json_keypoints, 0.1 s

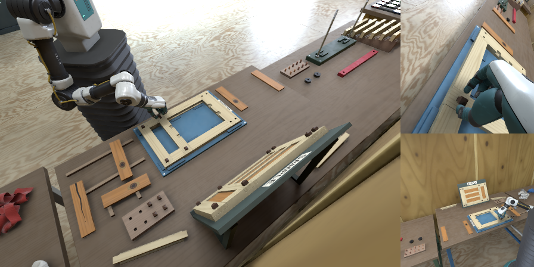R 367 -208 876, 2 -1 -100, 68 73 1, 13, tips 15 27 124, 15 66 125, 7 43 74, -10 40 66, -21 39 60. Base. Camera 718 -814 1560, -16 60 -79, 98 18 -6
{"arm": {"points": [364.3, -206.5, 996.4, 356.1, -220.1, 876.4, 378.3, -196.3, 876.6], "thumb": [15.0, 27.0, 124.3], "index": [15.2, 66.3, 125.1], "middle": [6.7, 43.1, 73.6], "ring": [-9.7, 39.9, 65.9], "little": [-21.2, 38.6, 59.8]}, "base": [0.0, 0.0, 0.000]}

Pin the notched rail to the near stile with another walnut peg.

{"arm": {"points": [368.1, -207.5, 998.6, 357.3, -219.5, 878.7, 378.4, -197.0, 878.5], "thumb": [15.0, 28.8, 123.7], "index": [14.9, 65.2, 125.3], "middle": [6.6, 42.5, 73.3], "ring": [-9.8, 39.9, 66.0], "little": [-20.5, 38.7, 59.0]}, "base": [0.0, 0.1, 0.000]}
